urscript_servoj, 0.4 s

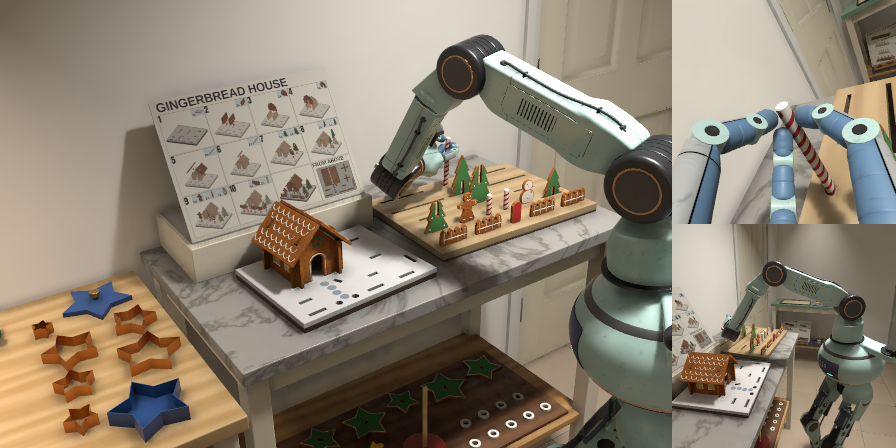R joints 26 56 87 -96 81 -60, 411 -490 989, -27 -96 -3, -48 16 -86, 13, tips 0 -15 147, 17 9 147, -8 4 148. Torso joints 289. Camera 101 1226 1628, 30 -85 -44, -95 -31 -5
servoj([0.4498, 0.9847, 1.5136, -1.6783, 1.4155, -1.0553])
rq_move(232)
set_thumb([0.000, -0.015, 0.147])
set_index([0.017, 0.009, 0.147])
set_middle([-0.008, 0.004, 0.148])
set_torso([0.289])

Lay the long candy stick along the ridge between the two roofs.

servoj([0.4499, 0.9825, 1.5150, -1.6784, 1.4155, -1.0562])
rq_move(255)
set_thumb([0.000, -0.005, 0.143])
set_index([0.003, 0.002, 0.140])
set_middle([0.004, -0.002, 0.139])
